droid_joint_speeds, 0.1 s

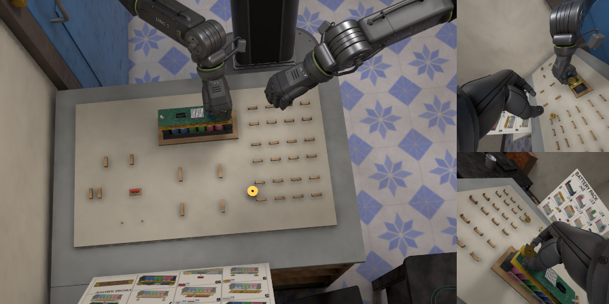R joints 5 33 -36 120 7 -72 39, 427 -144 115, 0 0 -100, 99 13 0, 11, tips 12 23 104, 13 55 105, 6 38 53, -9 35 48, -18 35 43. L joints 74 35 -84 106 81 -45 -14, 484 -21 283, 12 -13 -98, -16 98 -15, 13, tips 12 -21 105, 13 -57 105, 6 -37 62, -8 -34 55, -18 -32 50. Torso joints 922. Base. Camera 961 -103 1364, -32 -3 -95, 7 100 -6

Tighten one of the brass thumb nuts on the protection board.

[0.00, 0.00, 0.00, -0.01, 0.00, 0.01, 0.00, 0.78, -0.020, -0.016, 0.000, 0.024, 0.018, 0.001, 0.000, 0.000, 0.014, 0.000, -0.006, 0.009, 0.000, 0.000, 0.000, 0.00, -0.01, 0.00, -0.01, 0.00, 0.00, -0.01, 0.84, 0.000, 0.000, 0.000, 0.000, 0.000, 0.000, 0.000, 0.000, 0.000, 0.000, 0.000, 0.000, 0.000, 0.000, 0.000, 0.000, 0.000, 0.000, 0.00]
